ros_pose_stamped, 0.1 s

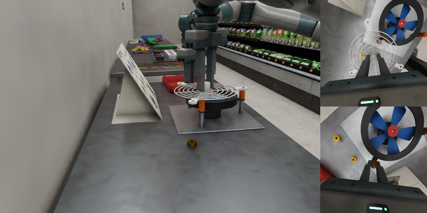R 668 -87 913, 0 0 -100, 33 94 0, 20. L 571 167 991, 0 0 -100, -62 -78 0, 29. Camera 469 959 1189, 29 -90 -32, -96 -29 -3
right_pose: {position: {x: 0.6680, y: -0.0873, z: 0.9126}, orientation: {x: 0.168, y: 0.986, z: 0.000, w: 0.000}}
right_gripper: {position: 0.0197}
left_pose: {position: {x: 0.5707, y: 0.1666, z: 0.9912}, orientation: {x: 0.944, y: -0.329, z: 0.002, w: 0.001}}
left_gripper: {position: 0.0285}

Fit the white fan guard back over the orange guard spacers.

right_pose: {position: {x: 0.6685, y: -0.0871, z: 0.9119}, orientation: {x: 0.171, y: 0.985, z: 0.000, w: 0.000}}
right_gripper: {position: 0.0377}
left_pose: {position: {x: 0.5708, y: 0.1669, z: 0.9915}, orientation: {x: 0.944, y: -0.329, z: 0.002, w: 0.002}}
left_gripper: {position: 0.0188}
